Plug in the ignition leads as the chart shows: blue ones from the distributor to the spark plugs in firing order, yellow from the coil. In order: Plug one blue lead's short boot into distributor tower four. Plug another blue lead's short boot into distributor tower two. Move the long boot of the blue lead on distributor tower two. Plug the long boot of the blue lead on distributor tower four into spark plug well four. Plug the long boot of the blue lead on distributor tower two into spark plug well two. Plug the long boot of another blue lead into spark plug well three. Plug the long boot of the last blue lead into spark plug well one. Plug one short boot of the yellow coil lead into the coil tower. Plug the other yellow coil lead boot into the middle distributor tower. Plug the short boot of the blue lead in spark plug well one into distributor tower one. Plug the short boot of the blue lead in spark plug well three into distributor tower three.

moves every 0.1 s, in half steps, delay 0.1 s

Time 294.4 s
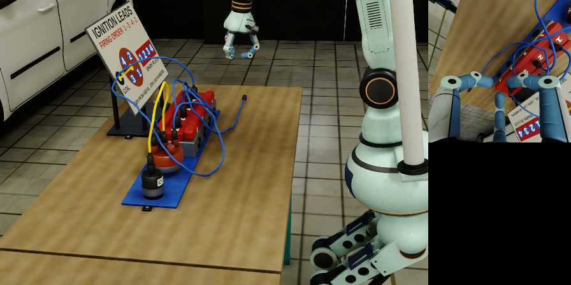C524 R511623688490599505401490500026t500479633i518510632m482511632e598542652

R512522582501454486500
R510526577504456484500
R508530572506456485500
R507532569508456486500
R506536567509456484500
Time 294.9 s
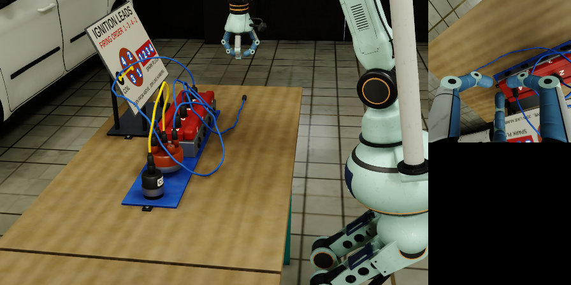C524 R515630710501600505409503458026t500479633i518510632m482511632e586546660

R506540567511456483500
R505542564513458484500
R503544562515458484500
R503546562517460485500
R505546562519460486500
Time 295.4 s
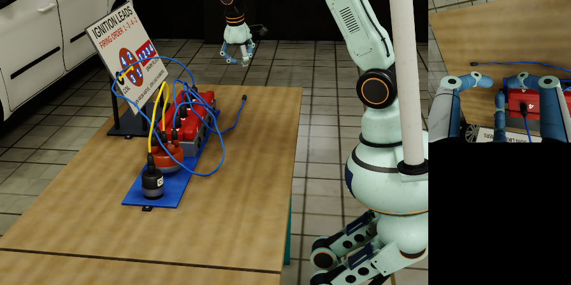C524 R516641728512598518435522427026t500479633i518510632m482511632e577552668

R506550565521460485500
R504552566523460485500
R503558568526460489500
R507564569528462490500
R506568567527466491500
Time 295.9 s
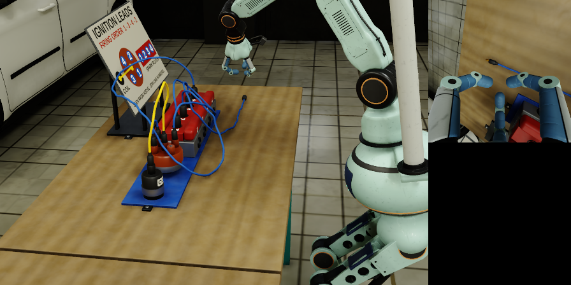C524 R518655747514590542469544416026t500479633i518510632m482511632e570557674

R505570558525472493500
R504566538517480496500
R500556517509490499500
R499534504
R500512500
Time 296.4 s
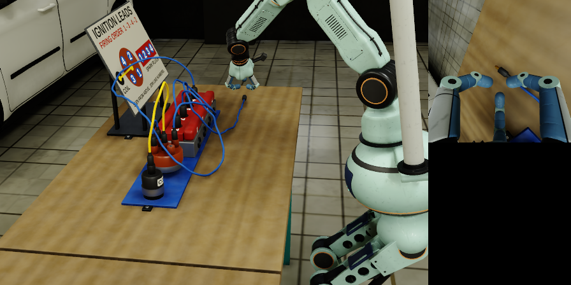C524 R519672759510582556488557419026t500479633i518510632m482511632e564563680

hold
hold
hold
R501512509
R501526520500498500500
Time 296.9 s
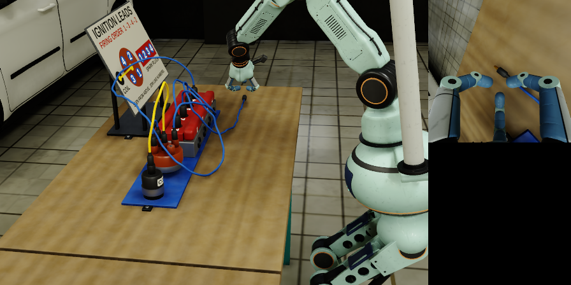C524 R519673759509582557487558419026t500479633i518510632m482511632e563564681

R502536522499496502500
R501542520499494502500
R501542513502494501500
R501536507
R501528503
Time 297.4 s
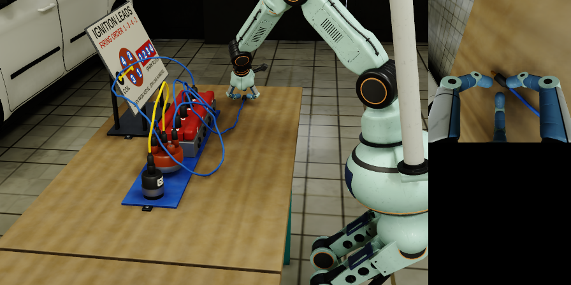C524 R519683764506582557490558419026t500479633i518510632m482511632e560569686

R500520500
R498510499
hold
Ri500502501
Rm499501501
hold
Ri499503501
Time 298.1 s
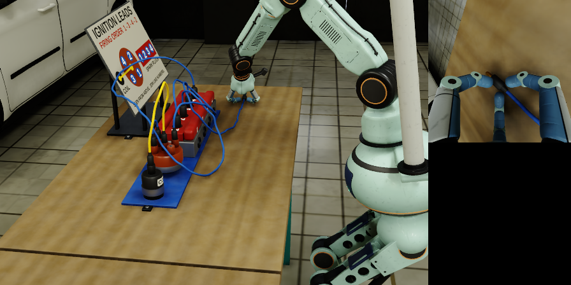C524 R519686764506582557490558419025t500479633i518509632m482510632e559571687

Rm499502501
hold
Rt500505500i495500501m504499501
Ri495499501
Rt500502500i495499500m505498500
Rt500499499i495498499m505497499
Rt500499500i495497500m505497500
R500504500i498499500m504497500
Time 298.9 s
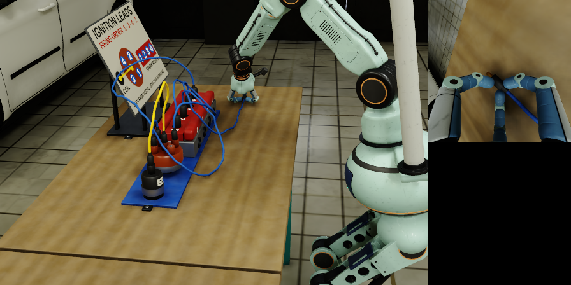C524 R519686764506582558490558419018t500481633i514508633m487508633e559571687

Ri499500499m500500499
Rt500504498i495498496m504498496
hold
Rt500505498m505497497
Rt500504499i494497497
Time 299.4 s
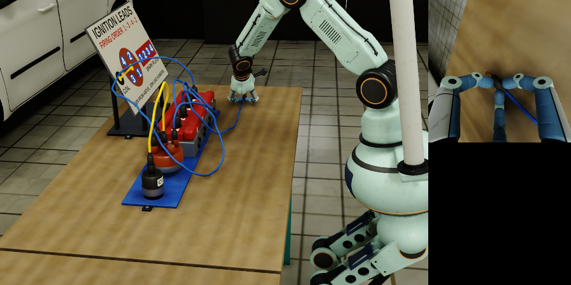C524 R519686764506582558490558419016t500481632i513507633m488506632e558571687

hold
hold
hold
R499498502t500501501i494497496m506498497
R499482502
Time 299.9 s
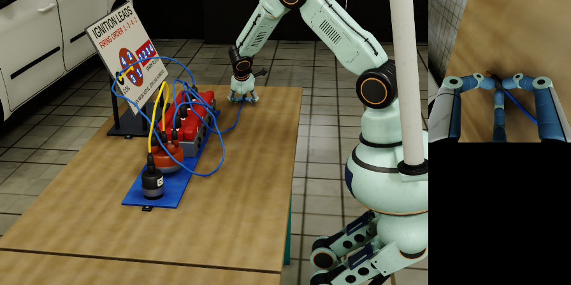C524 R519686764506582558490558419014t500483631i512506633m488506633e559571687

R499462497
R498438488497504501500t500503499i494498497m505498497
R494422478496510500500t500503498i494498496m506498496
R487410462491520501500t500504498i493497496m507497496
R485412447486532503500i492497495m508497495
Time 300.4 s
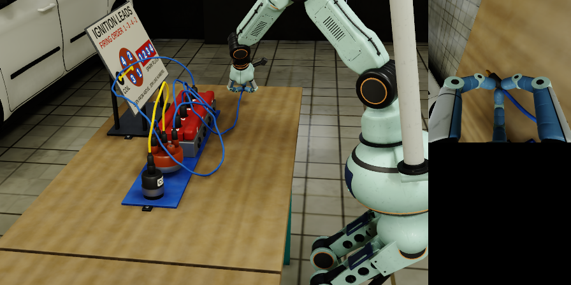C524 R519674762508582556487557419010t500484631i511505632m489505632e563565682

R485420434483540504500i491497494
R485430423481542505500t500504498i490496493m510495493
R488438416482542508500t500504498i489495493m511495493
R493444411482544508500t500505498i488495492m511495492
R495450410481544510500t500505498i487495491m512494491
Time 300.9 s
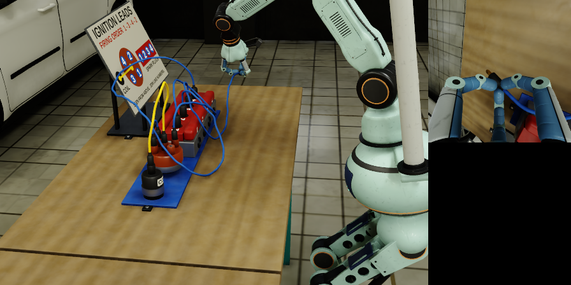C524 R515653743519590539456544421008t500487630i511504633m490504632e568558673

R497458417482544512500t500505498i486494490m513494490
R498462418484544513500t500503499i486495490m514495490
R498466418486542514500t500503500i485495490m515495490
R498468418485542516500t500503500i484495489m516494489
R498468418486542518500t500504500i483494488m517494488
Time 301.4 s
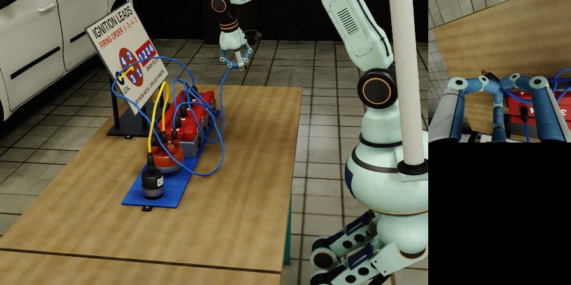C524 R514641719519597518423526441003t500492627i510502633m490502632e574553666

R497470415488544519500t500505498i482494486m518493486
R496474412490544520500t500506498i481493485m519493485
R491478408491542522500
R489480403493540523500
R486484400495540524500
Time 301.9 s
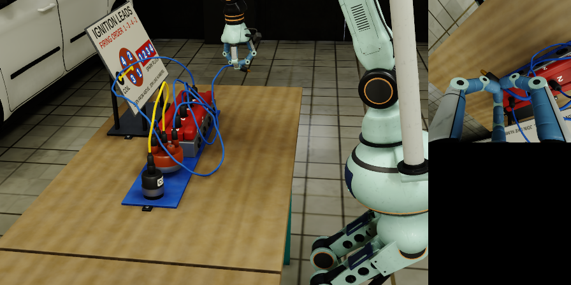C524 R513634694504600504403505475002t500493628i510502634m490502634e586546658

R481490396497538525500
R477494392499538525500
R474498393499536523500
R472504392501534524500
R468510392505534526500
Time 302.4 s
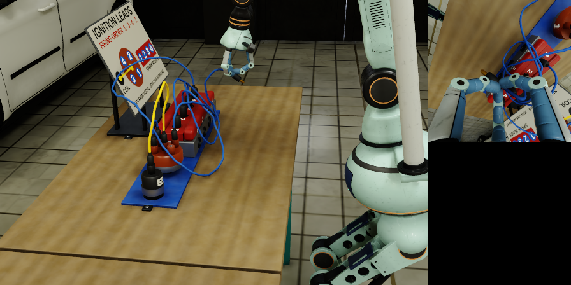C524 R507631666483598505402483510002t500493628i510502634m490502634e599542651

R465510393507534526500
R462512395507534526500
R458512395510532528500
R451512401514532529500
R446514409516532530500
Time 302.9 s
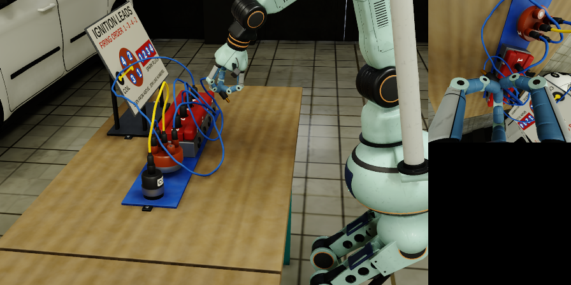C524 R495634635462590524419456538002t500493628i510502634m490502634e591544648

R443514421518530531500
R446512442520528530500
R446510457524528531500
R444512467527526530500
R442514473528524526500
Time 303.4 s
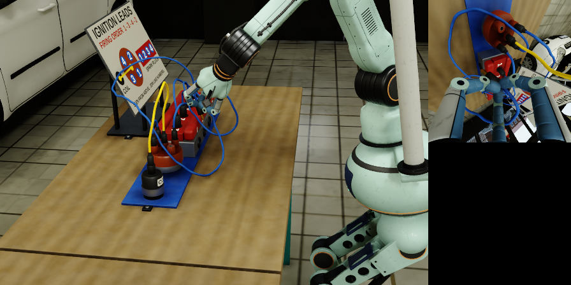C524 R481636619451572549444431546002t500493628i510502634m490502634e575552634

R435518474529522524500
R432524477526520521500
R447530483516512513500
R467534491509504506500
R486520497
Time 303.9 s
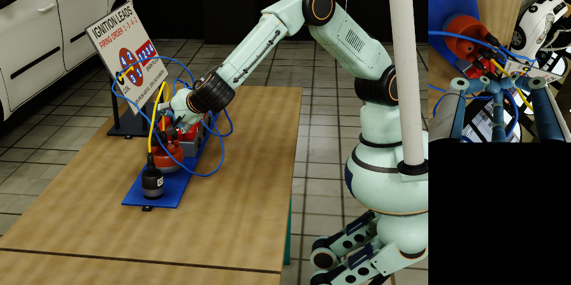C524 R464641613451549573468413537002t500493628i510502634m490502634e556571616

hold
R500500500
hold
hold
hold
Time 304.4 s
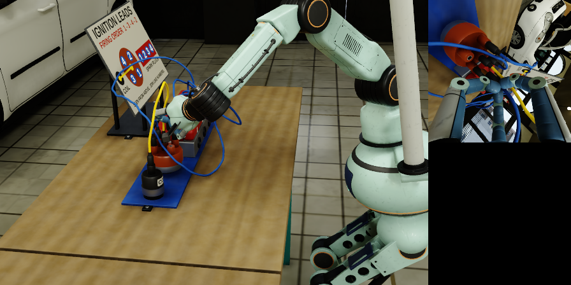C524 R462644612451547573468412536002t500493628i510502634m490502634e554574614

hold
hold
hold
hold
R501514496497500501500
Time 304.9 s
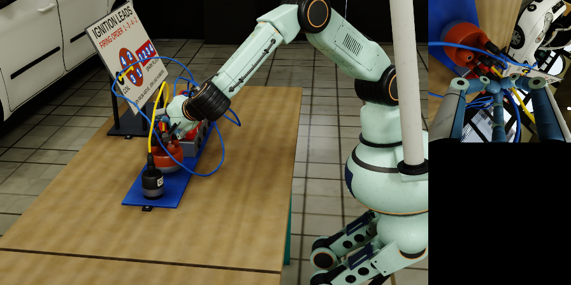C524 R462644612451547573468412536002t500493628i510502634m490502634e554574614

R501526492495500502500
R501530492495500502500
R501526496495500502500
R501514498
R500504500
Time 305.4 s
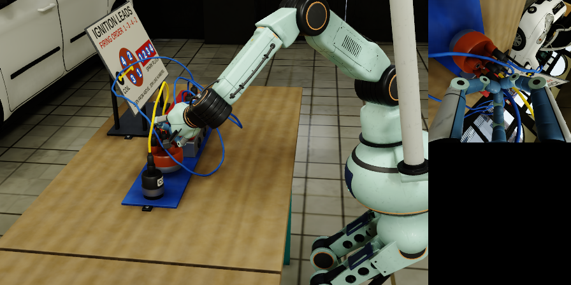C524 R463650611450549571470413539002t500493628i510502634m490502634e553575613

hold
hold
hold
hold
R500504500
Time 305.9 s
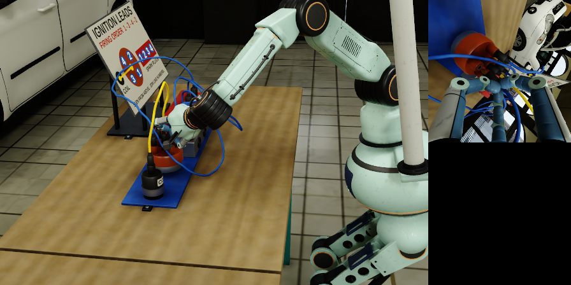C524 R463650611450549571470413539002t500493628i510502634m490502634e553575613

R500510500502500501500
R500512500
R500510500
hold
hold
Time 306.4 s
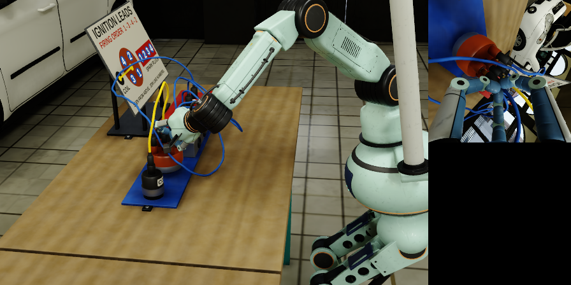C524 R463652611450548572471413538002t500493628i510502634m490502634e552576613

hold
R500506500
R500512500
R500516500
R500518500t500506497i480492484m520492484
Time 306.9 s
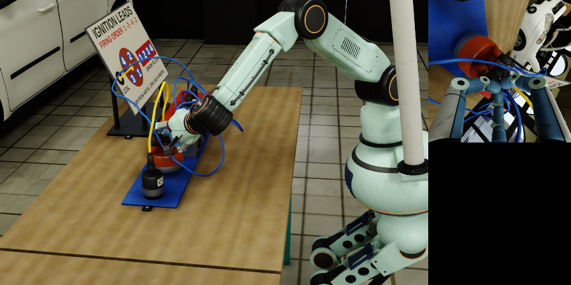C524 R463654611450548572471412538002t500493628i510502634m490503634e552577612

R498518499
R500520500
R499522502
R497524501
R497520501
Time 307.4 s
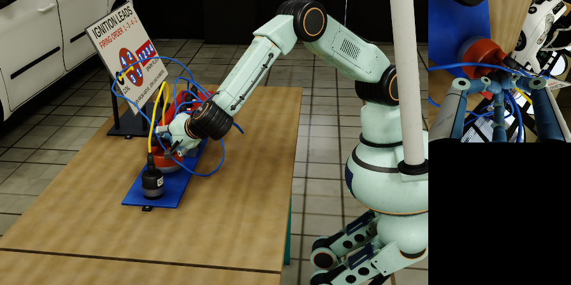C524 R463657611450548572471412538001t500495628i510504634m491504634e551578612

Rm520489483
R497510501i480489483
R497502501
R497496501m521489483
R500492500t500505497
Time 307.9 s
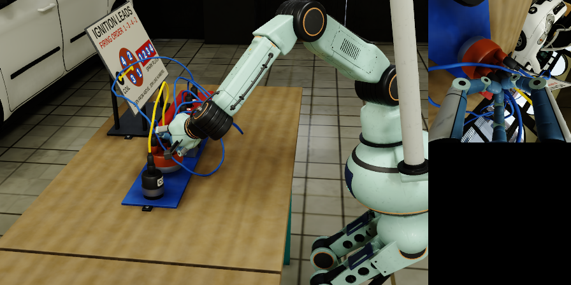C524 R463656611450548572471413539001t500494628i510503634m490504634e551578612

hold
R500496500
hold
hold
R500500500
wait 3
Rt500505497i481493484m519492484
R500498500t500495501i493499492m507499492
R500496500t500481505i510509498m490509498
Rt500478506i519514499m481514499
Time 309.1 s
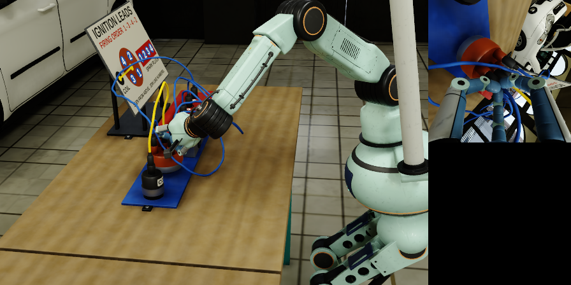C524 R463656611450548572470413538002t500492629i510502635m491502635e551578612

Rt500475506i521516501m479516501
Rt500484502i514509501m486509501
Rt500494500i505504501
Rt500500499m499500500
hold
